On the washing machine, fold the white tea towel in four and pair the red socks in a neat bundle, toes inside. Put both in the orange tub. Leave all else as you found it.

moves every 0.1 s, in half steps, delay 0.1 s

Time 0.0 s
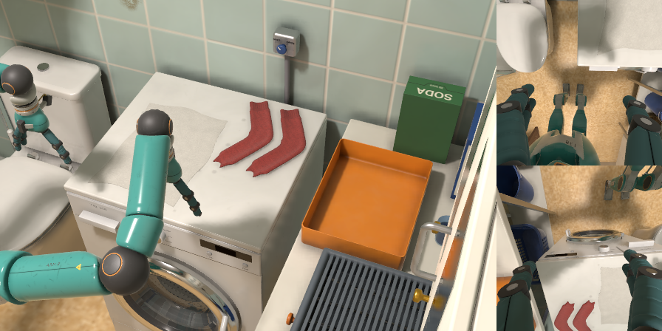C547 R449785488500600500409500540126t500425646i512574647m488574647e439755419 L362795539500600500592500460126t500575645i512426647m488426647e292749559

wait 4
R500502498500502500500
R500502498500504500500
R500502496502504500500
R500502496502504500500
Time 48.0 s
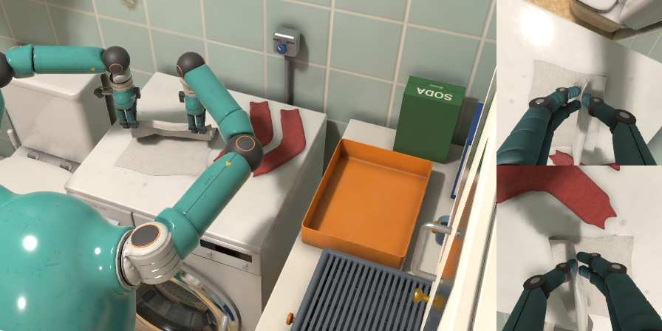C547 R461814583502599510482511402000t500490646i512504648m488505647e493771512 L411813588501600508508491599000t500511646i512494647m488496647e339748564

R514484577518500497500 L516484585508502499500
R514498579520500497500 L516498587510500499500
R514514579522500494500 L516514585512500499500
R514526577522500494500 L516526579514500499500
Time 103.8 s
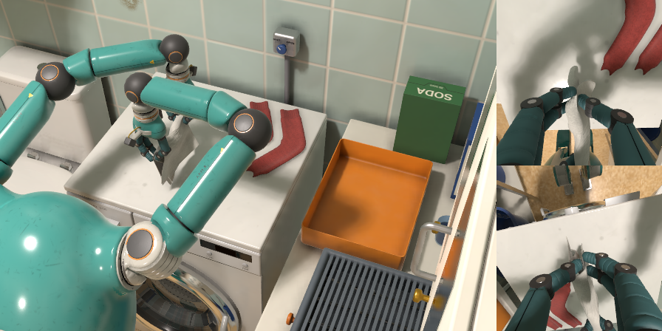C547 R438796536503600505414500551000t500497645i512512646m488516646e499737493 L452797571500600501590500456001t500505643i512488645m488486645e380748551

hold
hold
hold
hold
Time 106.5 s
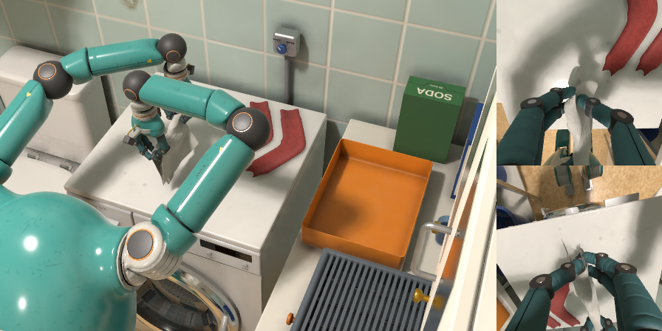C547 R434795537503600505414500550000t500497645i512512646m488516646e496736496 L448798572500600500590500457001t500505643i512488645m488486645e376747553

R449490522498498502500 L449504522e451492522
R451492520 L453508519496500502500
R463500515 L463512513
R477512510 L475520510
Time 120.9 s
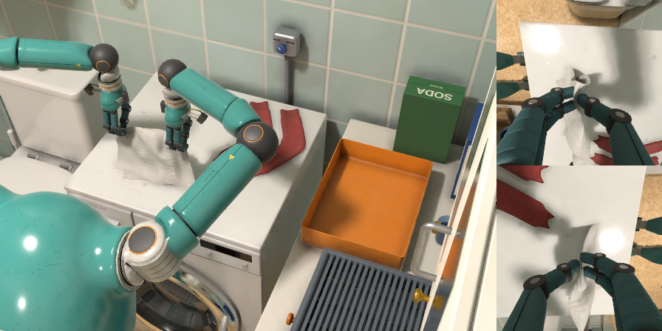C547 R450801553499600501463500407000t500493644i512509645m488511644e502750498 L406802569501600499537500593000t500505645i512489645m488489645e332736558

R486466473498500498500 L471466482500500502500
R491480485 L483480491
hold
R500500500500500500500 L500500500498500502500
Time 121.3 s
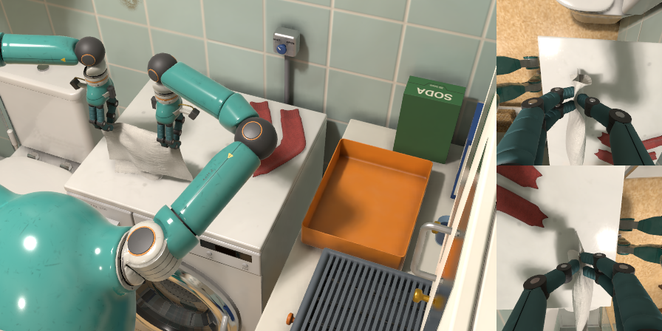C547 R447794547500600500463500407000t500493644i512509645m488511644e501745497 L400795566500600500537500593000t500505645i512489645m488489645e326733556

hold
hold
hold
hold
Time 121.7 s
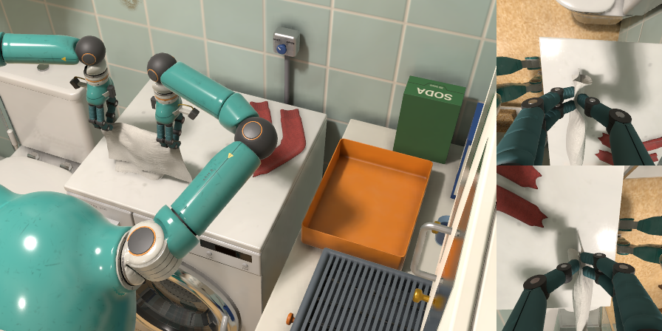C547 R447794547500600500463500407000t500493644i512509645m488511644e501745497 L400794566499600500537501593000t500505645i512489645m488489645e327733556

hold
hold
hold
hold
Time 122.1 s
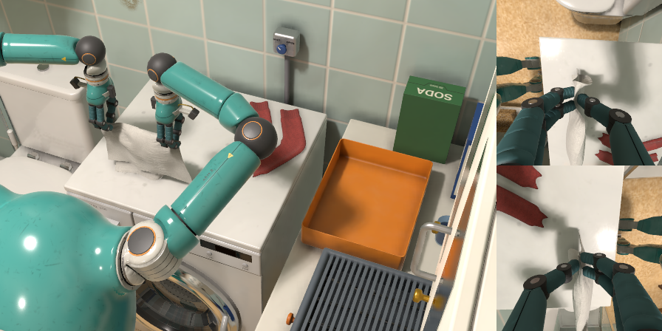C547 R447794547500600500463500407000t500493644i512509645m488511644e501745497 L400795566499600500537501593000t500505645i512489645m488489645e327733556

hold
hold
hold
hold
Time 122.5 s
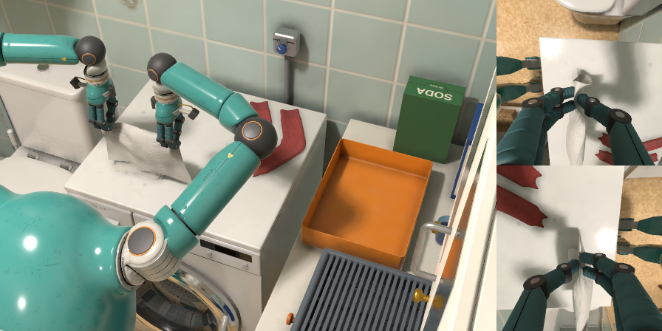C547 R447794547500600500463500407000t500493644i512509645m488511644e501745497 L400795566499600500537501593000t500505645i512489645m488489645e327733556

hold
hold
hold
hold
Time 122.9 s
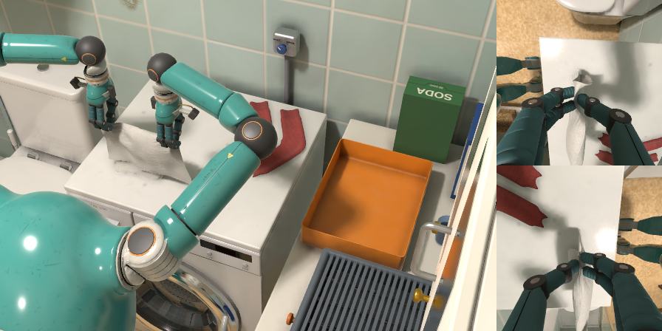C547 R447794547500600500463500407000t500493644i512509645m488511644e501745497 L400795566499600500537501593000t500505645i512489645m488489645e327733556

hold
hold
hold
R502492478498500500500 L500494478498500500500
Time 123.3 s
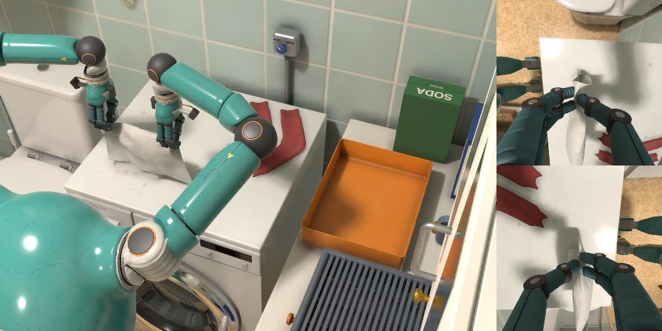C547 R447794547500600500463500407000t500493644i512509645m488511644e501745497 L400795566499600500537501593000t500505645i512489645m488489645e327733556

R505484454496500502500 L501486454496500500500
R507478429494500502500 L501478430494500502500
R508476413492500503500e531484450 L502476414492500503500
R505478407490500505500e530484446 L499480408492500503500
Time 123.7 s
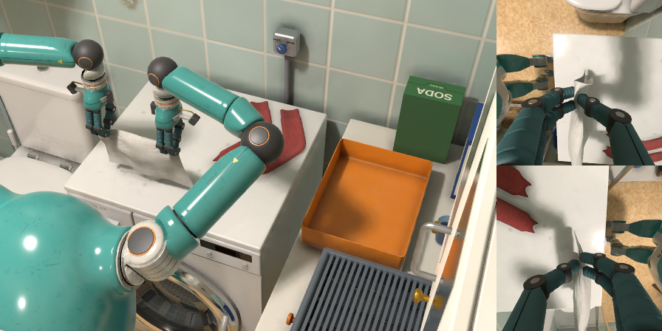C547 R448790536499600497463497407000t500493644i512509645m488511644e505744492 L401791554499600496537504593000t500505645i512489645m488489645e327731554

R501486408490500505500e527488450 L496486410492500505500
R498492410490500503500 L496492412490500505500
R496498412488502503500 L494500412488500505500e512498501
R496502412488500505500 L492504412488500505500e514502503
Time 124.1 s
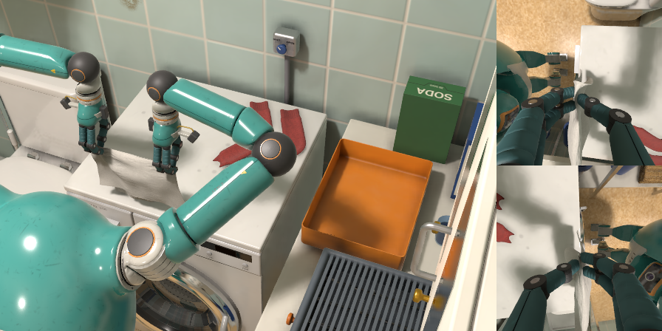C547 R448787516496599491463490408000t500493644i512509645m488511645e510741481 L400789535496599490537510592000t500505645i512489645m488489645e328726552

R496508416488500505500 L492510418490500505500
R498528438 L496528438492500503500
R497550464 L497550464
R499566486 L497566488
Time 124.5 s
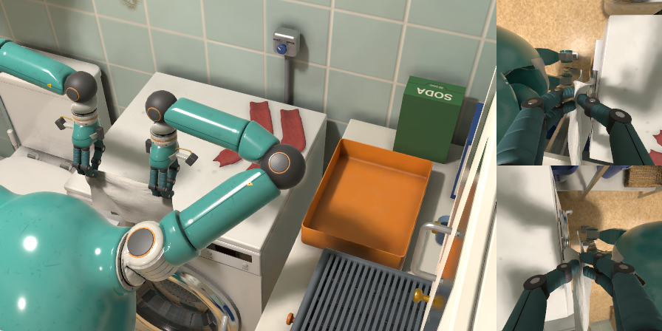C547 R447792500494599485463484408000t500493644i512509645m488511645e515742473 L399793519494599484537517592000t500505645i512489645m488489645e332726552

R498568502498500502500e505524510 L496570504
R492556529496500502500e494518530 L492558529498500500500
R486540553496500502500 L486540553496500502500
R481526572496500502500 L481526572494500502500
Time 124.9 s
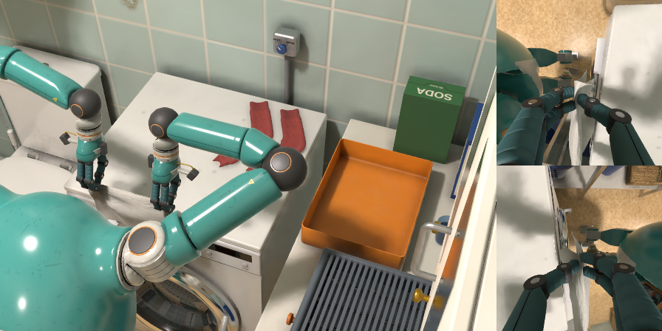C547 R446804503493598483463482409000t500493644i512509645m488511645e516747476 L398805521493598483537518591000t500505645i512489645m488489645e334731555

R479516578494500502500 L480518580494500502500
R482514580 L482514580494500502500
R486516581496500500500 L486514579496500502500e476522508
R498520582496500500500e469516548 L496520581496500502500e493520509
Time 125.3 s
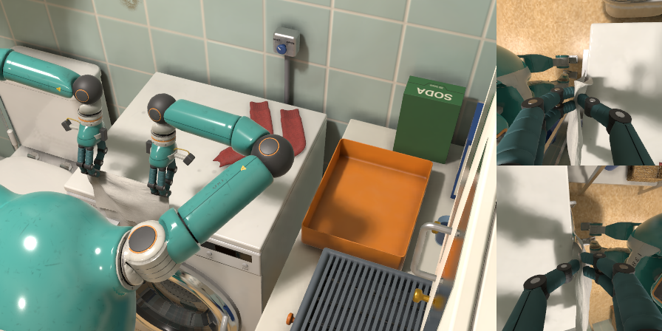C547 R441808521492597478464477410000t500493644i512509645m488511645e508752492 L393810540492597478536524590000t500505645i512489645m488489645e325740559

R510528585496500502500e475520540 L508528584e509524513
R522534587e478526536 L522536585498500502500e527530518
R528538586498500500500e478528534 L530536586498500502500e535530518
R530540584498500500500e476530534 L530538582e541534517
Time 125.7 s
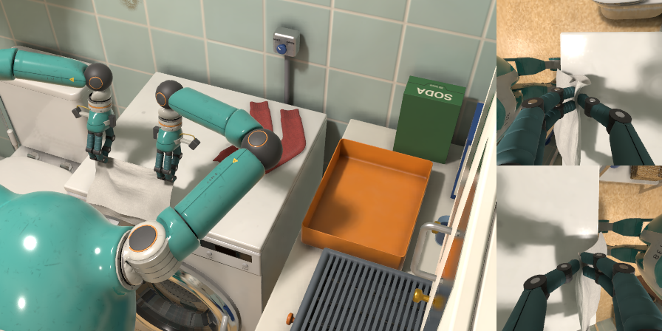C547 R444814537491597476464474410000t500493644i512509645m488511645e504756499 L396816556490597476536526590000t500505645i512489645m488489645e328744562

R528536578e476526532 L527534576498500500500e539528513
R524528562504500500500 L522528563502500498500e533522510
R520520549506500498500 L520522549506500498500
R517520543508500497500 L517520541510500497500
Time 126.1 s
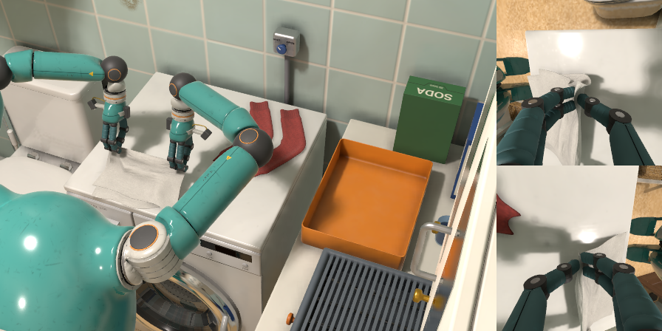C547 R449821552490597476464474410000t500493644i512509645m488511645e499761505 L401822571491596475536526590000t500505645i512489645m488489645e336750565

R517518543510500495500 L517518541510500497500
R517518541512500495500 L517518541510500495500
R517518541512500495500 L517518539510500495500
R515516537510500497500 L515516537510500495500
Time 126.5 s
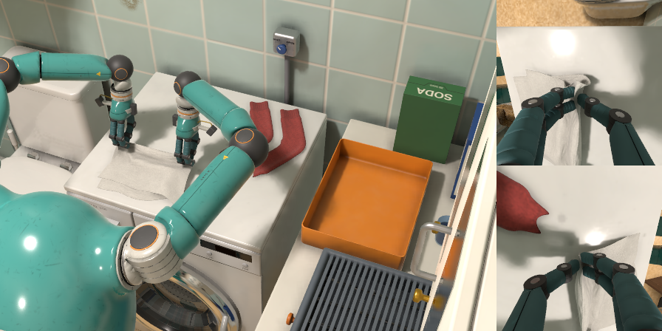C547 R454826562493598483463482409000t500493644i512509645m488511645e496765509 L406827581493598483536519591000t500505645i512489645m488489645e341754566

R512512531508500497500 L512514531510500497500
R507508520506500498500 L507508520
hold
hold
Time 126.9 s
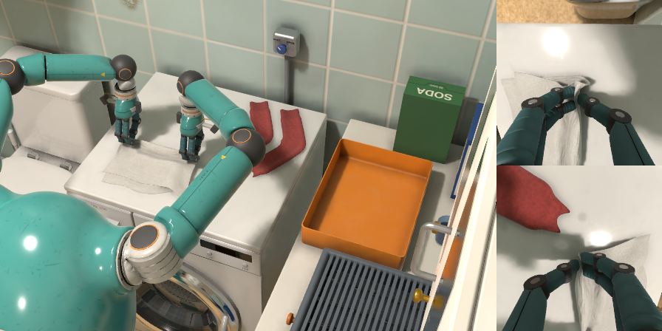C547 R455828567495599487463486408000t500493644i512509645m488511645e495766510 L407829586494599487537514592000t500505645i512489645m488489645e343755566

hold
R497480492e504482494 L496480494502500498500
R493460484e505470490 L493460486
R488444479i500480490 L488444479
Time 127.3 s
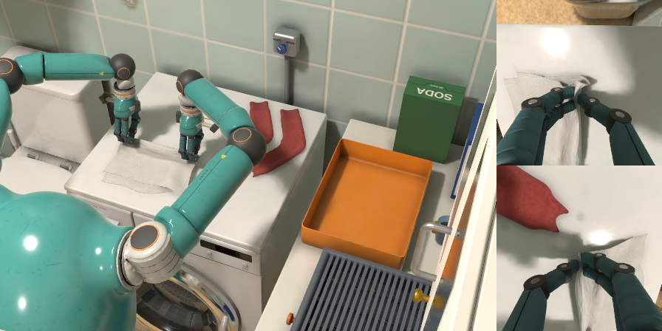C547 R455825566495599487463486408000t500493644i512509645m488511645e495764509 L407826585495599488537513592000t500505645i512489645m488489645e342755566

R488442475 L486440475
R486442469502500500500 L484440471500500500500
R483438465 L481438465502500500500
R479430455504500498500e508456477 L477432456504500500500
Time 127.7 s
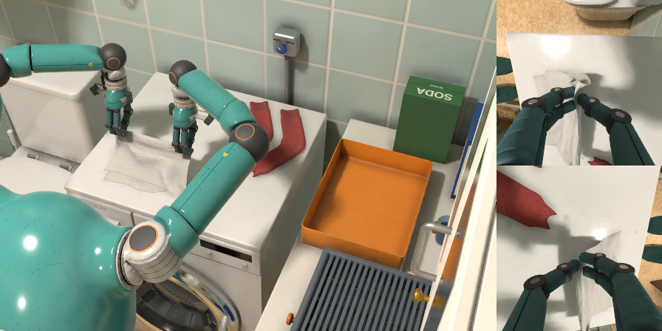C547 R452813560495599488463487408000t500493644i512509645m488511645e497758506 L404813579496599488537513592000t500505645i512489645m488489645e337748564

R476426448506500498500e510450471 L472426448506500498500
R472422442506500498500 L470424442508500497500
R472426442506500498500 L470426440506500498500e458456471
R474432444 L472432444e466460472
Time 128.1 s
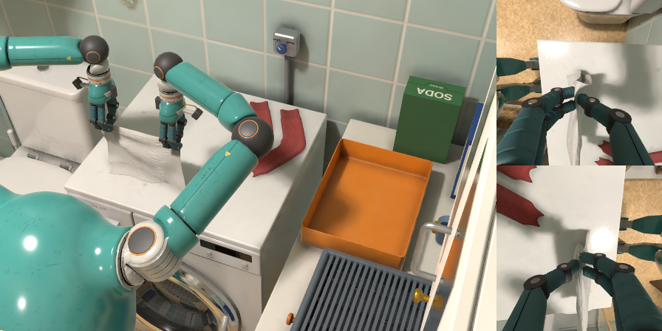C547 R446796549497600493463492407000t500493644i512509645m488511645e499748500 L398798568498600493537507593000t500505645i512489645m488489645e327739559

R476438446 L474440448
R476444448 L474446448500500500500
R476446450 L474448448
R481458457 L479458457
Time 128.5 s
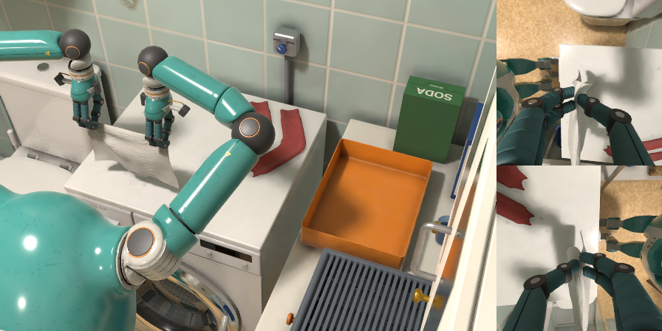C547 R440782536497600494463494407000t500493644i512509645m488511645e499739494 L392783555499600494537506593000t500505645i512489645m488489645e319731552

R488470469 L486470471
R495484484 L493484484
hold
hold
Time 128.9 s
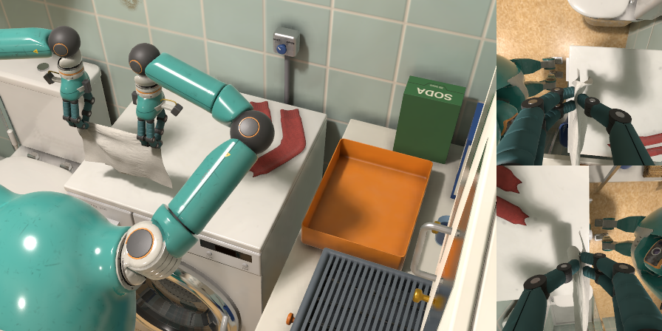C547 R439778531497600494463493407000t500493644i512509645m488511645e499737493 L390779550499600494537506593000t500505645i512489645m488489645e317729551

hold
hold
hold
hold
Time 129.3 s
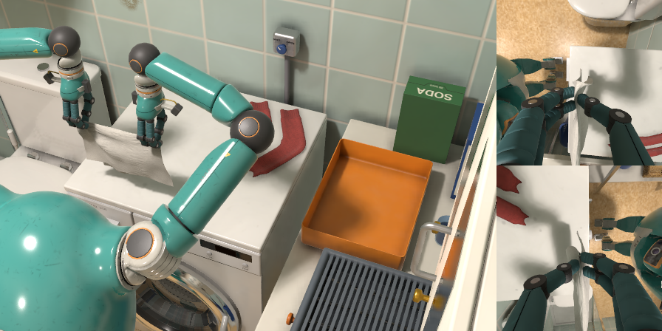C547 R439778531497600494463493407000t500493644i512509645m488511645e499737493 L390779550499600494537506593000t500505645i512489645m488489645e317729551

hold
hold
hold
hold
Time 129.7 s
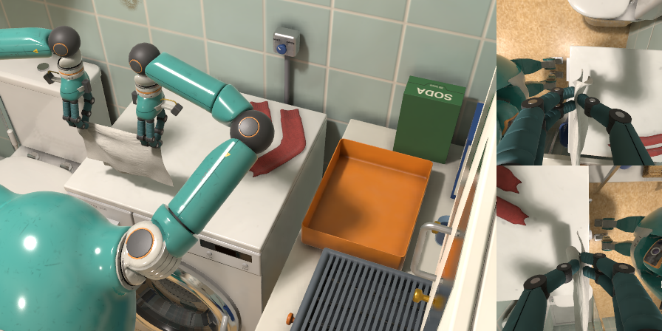C547 R439778531497600494463493407000t500493644i512509645m488511645e499737493 L390779550499600494537506593000t500505645i512489645m488489645e317729551

hold
hold
hold
hold
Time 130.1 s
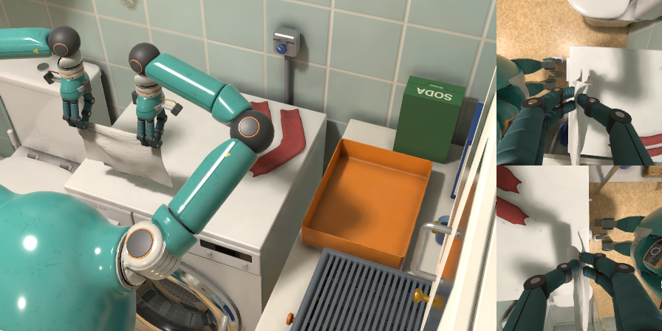C547 R439778531497600494463493407000t500493644i512509645m488511645e499737493 L390779550499600494537506593000t500505645i512489645m488489645e317729551

hold
hold
hold
hold
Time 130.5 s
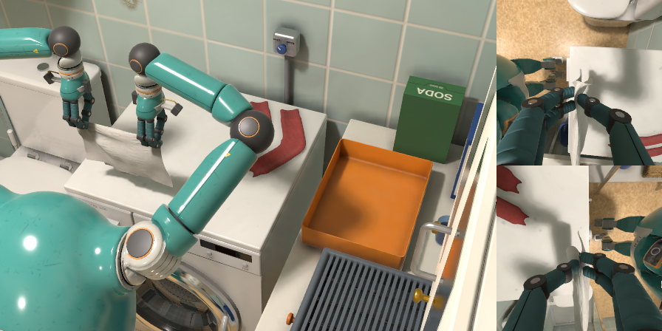C547 R439778531497600494463493407000t500493644i512509645m488511645e499737493 L390779550499600494537506593000t500505645i512489645m488489645e317729551

hold
hold
hold
hold
R505504514509500507500e513504487 L505486514509502509500
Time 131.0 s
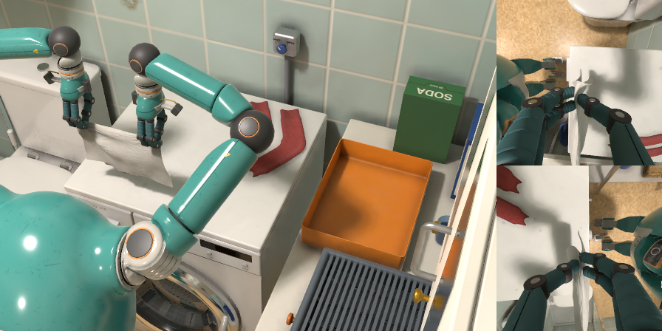C547 R439778531497600494463493407000t500493644i512509645m488511645e499737493 L390779550499600494537506593000t500505645i512489645m488489645e317729551

R508508529517502519500e528514476 L512466527517502519500
R515512543526502528500e542528469 L521450541524502528500e575460487
R516514553530502534500e550538464 L527438548530502534500e591454480
R512516559533504538500e551544460 L532432550535504538500e600458473
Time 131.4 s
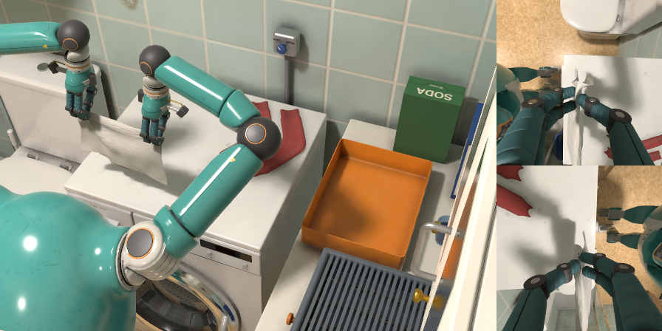C547 R439779537486599504463499407000t500493644i512509645m488511645e504740489 L392772556486599504538501593000t500505645i512489645m488489645e326724550

R510516561535506540500 L534434550535506538500e602464467
R506512562535508538500 L537438545533508538500e599460451
R502510560533508536500 L537440541531510536500e594454435
R501510548526508530500 L528452532526508528500e574466441
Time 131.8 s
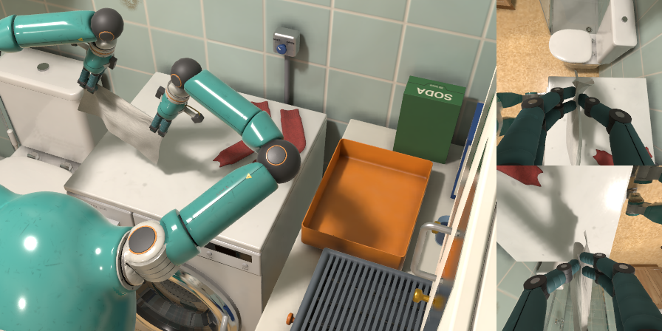C547 R441782552458585531457511411000t500493644i512509645m488511645e515751480 L400756568458585531544489589000t500505645i512489645m488489645e353713538

R502506534520506521500 L520468523519506519500e549482458
R499504518509502511500 L509484513511504509500e525492478
hold
hold
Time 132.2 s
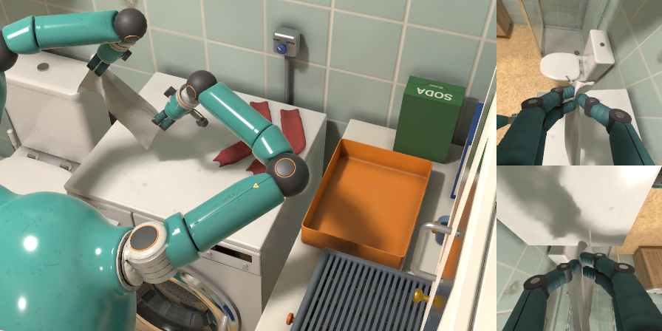C547 R440782557449576541452515413000t500493644i512509645m488511645e517754478 L403750573450576542549485586000t500505645i512489645m488489645e360711533

R502502502502502500500 L498500500500500500500
hold
R502502500500500500500
hold
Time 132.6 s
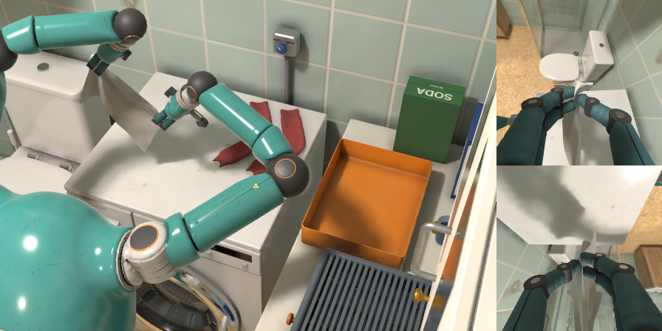C547 R440782558449575542452515414000t500493644i512509645m488511645e518755478 L403750573450575542549485586000t500505645i512489645m488489645e360711533

R500500500
hold
hold
hold
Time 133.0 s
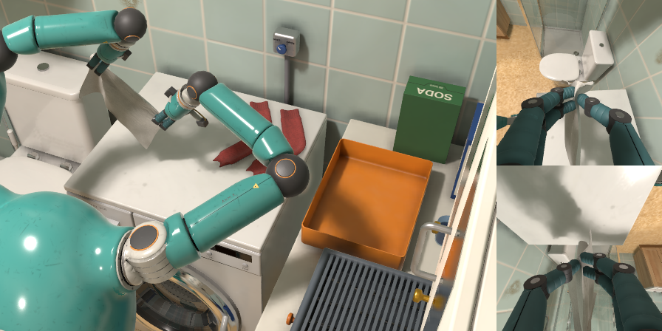C547 R440782558448575541452515413000t500493644i512509645m488511645e518755478 L403750573450576542549485586000t500505645i512489645m488489645e360711533

hold
hold
hold
hold
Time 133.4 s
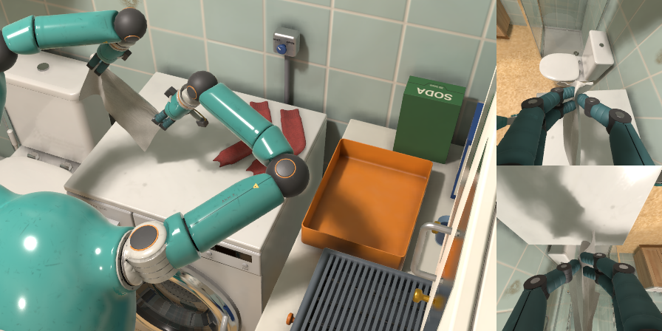C547 R440782558448575541452515413000t500493644i512509645m488511645e517755478 L403750573450576542549485586000t500505645i512489645m488489645e359711533

hold
hold
hold
hold
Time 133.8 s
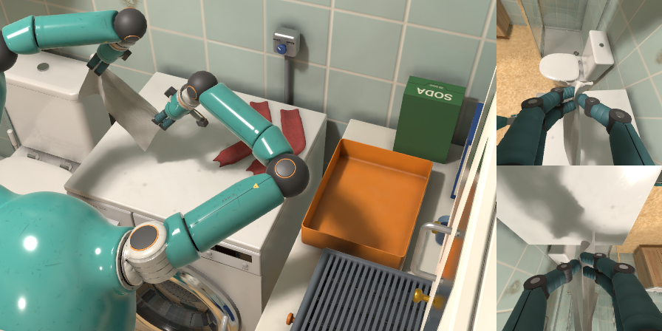C547 R440782558448575541452515413000t500493644i512509645m488511645e517755478 L403750573450576542549485586000t500505645i512489645m488489645e359711533

hold
hold
hold
hold
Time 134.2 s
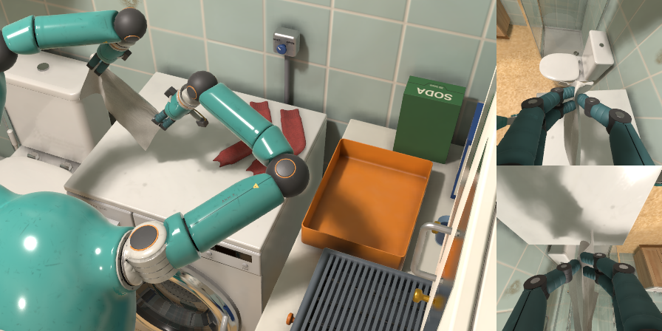C547 R440782558448575541452515413000t500493644i512509645m488511645e517755478 L403750573450576542549485586000t500505645i512489645m488489645e359711533

hold
hold
hold
hold
